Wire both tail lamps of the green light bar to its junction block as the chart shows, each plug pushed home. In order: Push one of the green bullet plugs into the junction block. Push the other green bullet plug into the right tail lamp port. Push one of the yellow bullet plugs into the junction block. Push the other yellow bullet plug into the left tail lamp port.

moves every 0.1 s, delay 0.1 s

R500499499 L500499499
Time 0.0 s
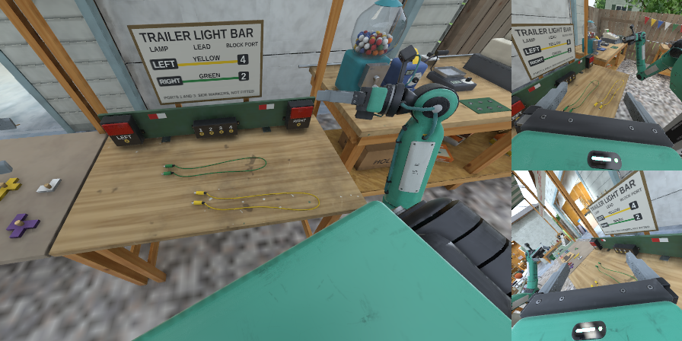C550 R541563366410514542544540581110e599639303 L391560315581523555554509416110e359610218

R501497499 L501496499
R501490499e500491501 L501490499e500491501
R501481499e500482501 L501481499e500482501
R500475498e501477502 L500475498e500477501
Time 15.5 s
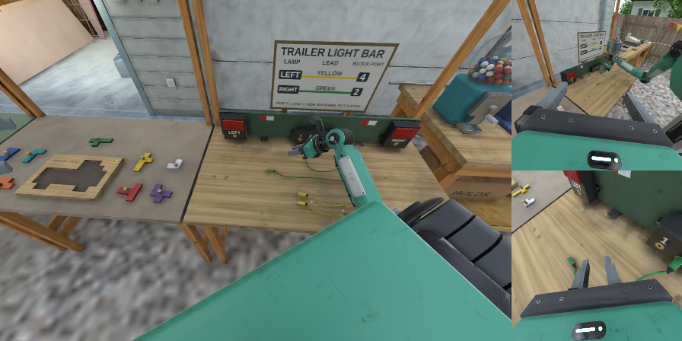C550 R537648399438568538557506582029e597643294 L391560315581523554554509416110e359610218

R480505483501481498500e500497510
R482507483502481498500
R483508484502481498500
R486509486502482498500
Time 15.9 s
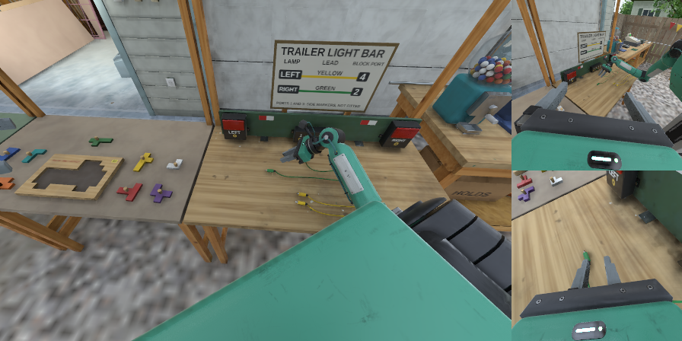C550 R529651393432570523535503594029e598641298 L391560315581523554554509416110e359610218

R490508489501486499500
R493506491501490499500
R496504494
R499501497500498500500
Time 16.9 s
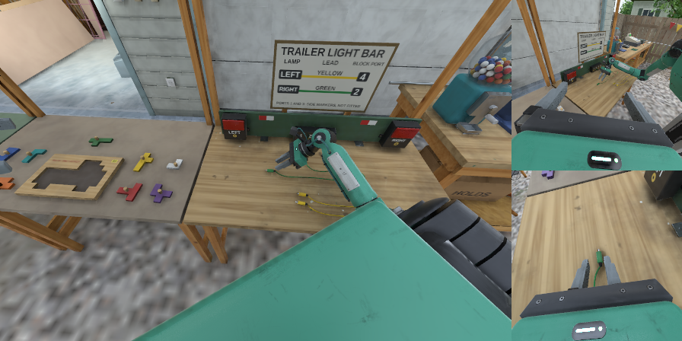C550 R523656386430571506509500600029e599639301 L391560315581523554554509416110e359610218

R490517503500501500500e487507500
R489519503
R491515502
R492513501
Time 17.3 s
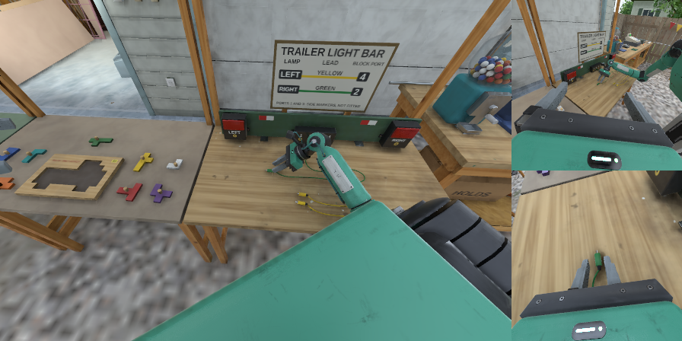C550 R520662387430571506509501600029e595642301 L391560315581523554554509416110e359610218

R493511500
R496507500
R499503500
hold
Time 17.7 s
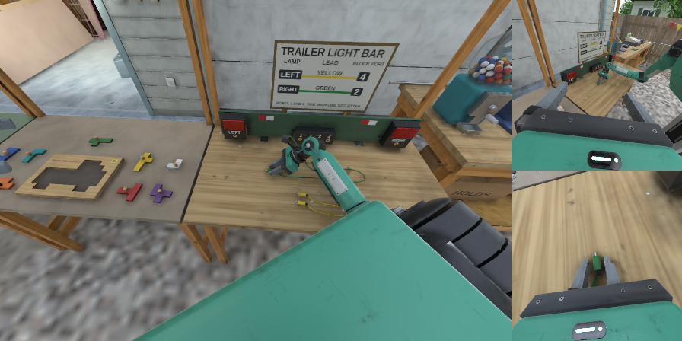C550 R517667388430571506509500600029e593643301 L391560315581523554554509416110e359610218

R501500499500500500472
hold
hold
hold
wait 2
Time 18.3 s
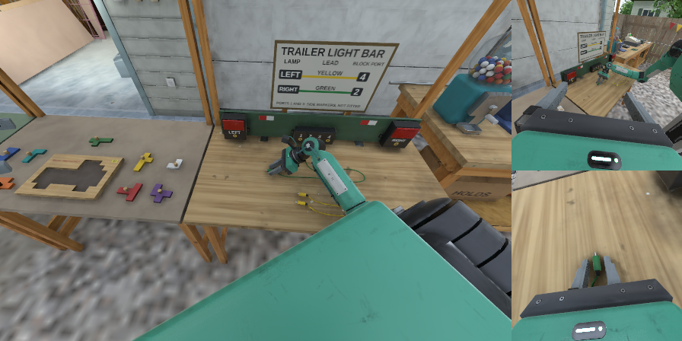C550 R517667388430571506509500600029e593643301 L391560315581523554554509416110e359610218

R500500499500500500500
R500500499
hold
hold
R504488499500502500500
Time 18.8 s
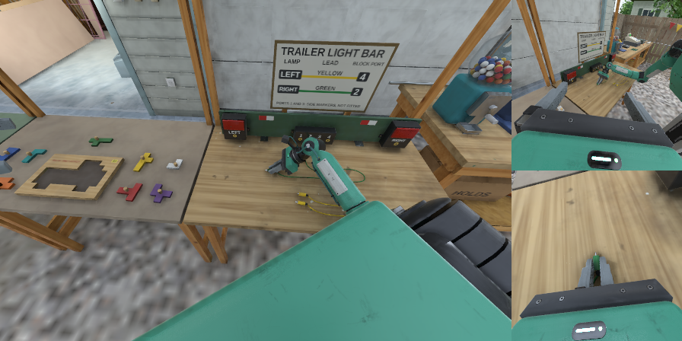C550 R517667388430571507510500600013e593643301 L391560315581523554554509416110e359610218

R509475500500505500500e504497501
R519466503500509500500e509496498
R529465504500512500500e515494495
R541471504500514500500e520494489
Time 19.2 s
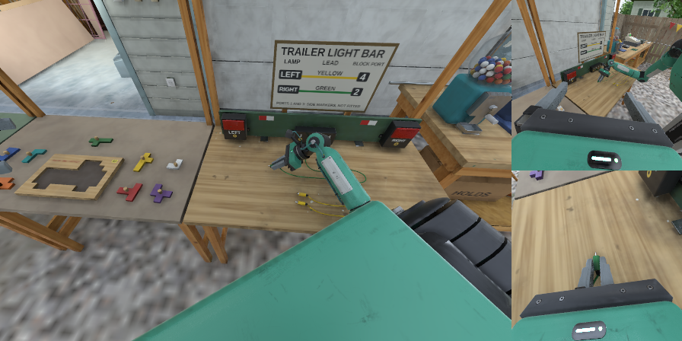C550 R521658389431571512517500598013e596642300 L391560315581523554554509416110e359610217

R549481504500514500500e520495484
R552487504500514500500e519495482
R553488505500515500500e517495482
R553488504500515500500e515495483
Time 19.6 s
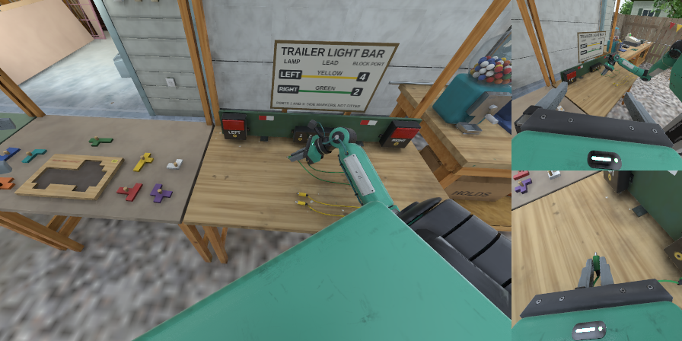C550 R538649391435571525535500594013e605639293 L391560315581523554554509416110e359610218

R553489504500514500500e514495484
R553490504500514500500e512495486
R554491504500515500500e510496487
R554493504500515500500e509496488
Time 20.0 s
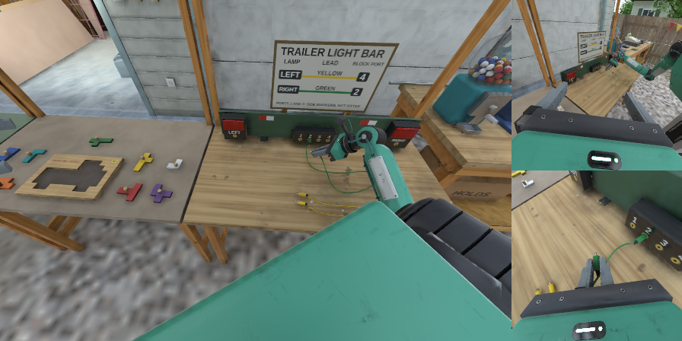C550 R564643393442571540557500582013e611637285 L391560315581523554554509416110e359610218

R554495504499515500500e507497489
R555497503500515499500e506497491
R555500503500515499500e505497491
R555502504500515500500e505497493
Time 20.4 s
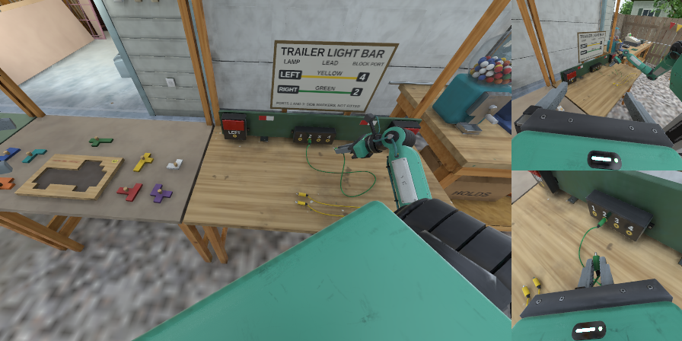C550 R585641395451571550572501569013e615636280 L391560315581523554554509416110e359610218

R554503504500514500500e504498496
R554505503500514499500e503498497
R554507503500515499500e503498498
R554509503500515500500e502498500
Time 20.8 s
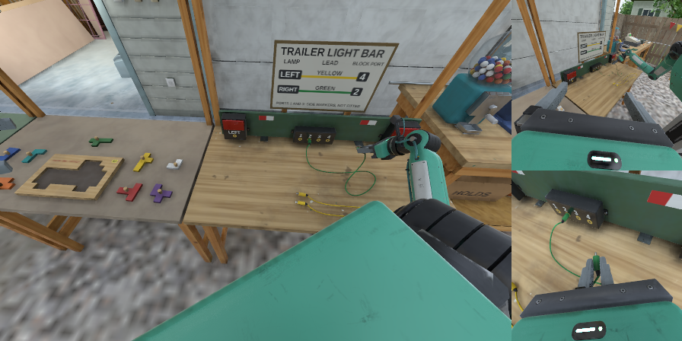C550 R612642397465571561587500550013e616635277 L391560315581523554554509416110e359610218

R554510504500515500500e502498502
R554511504500515499500e503497504
R554512503500515499500e503497506
R553512504500515500500e503496508
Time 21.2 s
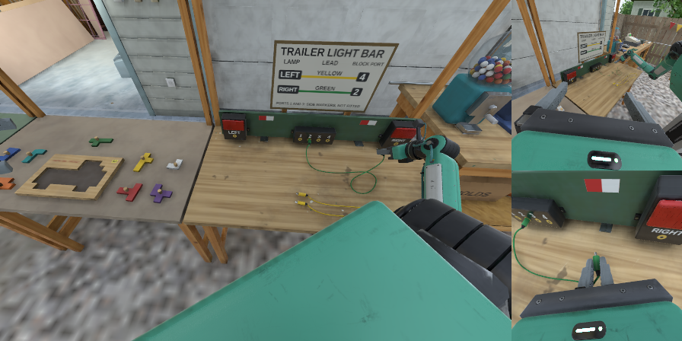C550 R636647399479571567596500529013e618634278 L391560315581523554554509416110e358610218

R552512506500515500500e504494512
R546512514500515499500e503493519
R538511522500515499500e500493527
R524508526500513499500
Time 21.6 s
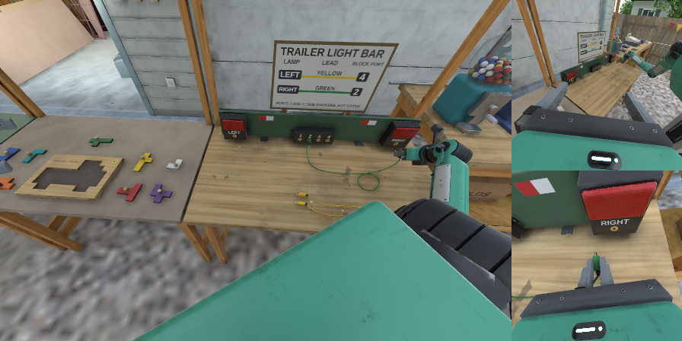C550 R658653403494571570600501507013e619631283 L391560315581523554554509416110e358610218

R511505524500510500500
R503501514
hold
hold
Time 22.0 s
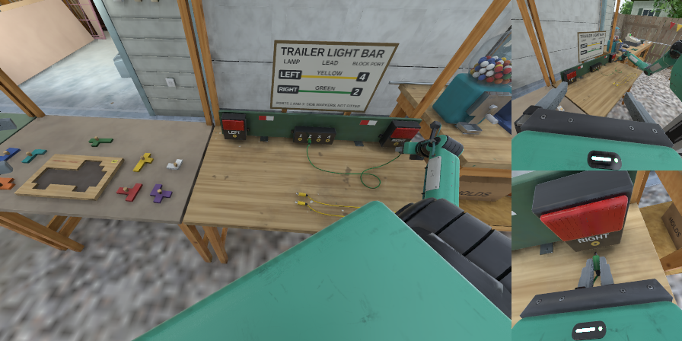C550 R665656412504572570600501493013e618629292 L391560315581523554554509416110e358610217

hold
hold
R499499500
R499499500
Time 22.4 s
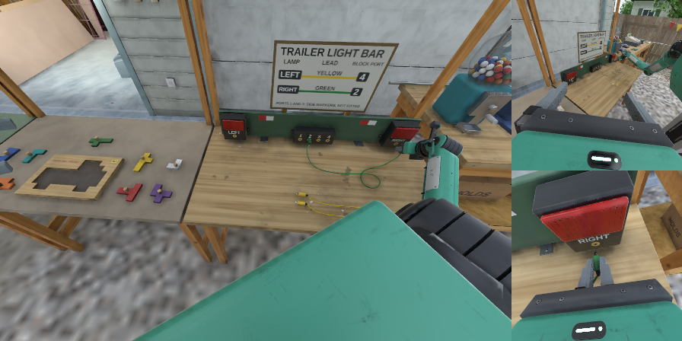C550 R665656412505571570600500493013e618629292 L391560315581523554554509416110e358610218

hold
R499498499
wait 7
R500498498
hold
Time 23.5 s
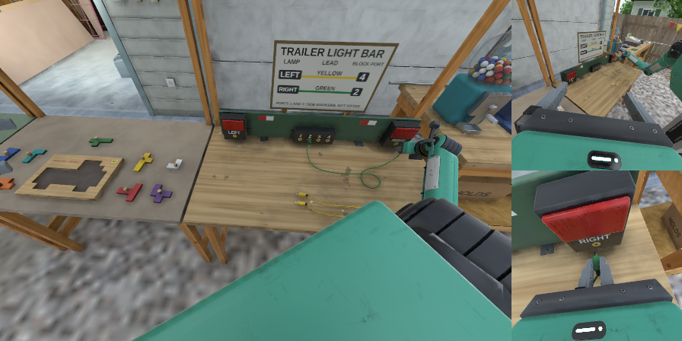C550 R665656412505571570600500493013e618629292 L391560315581523554554509416110e358610218

hold
hold
R503498504
R505497509
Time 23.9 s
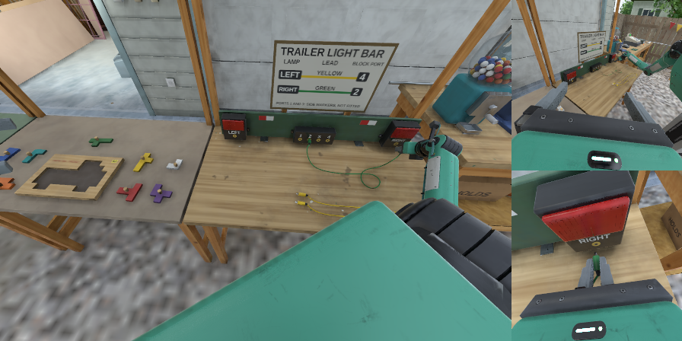C550 R665656412505571570600500493013e618629292 L391560315581523554554509416110e358610218

R503497509
R501499506
R500498507
R500498508
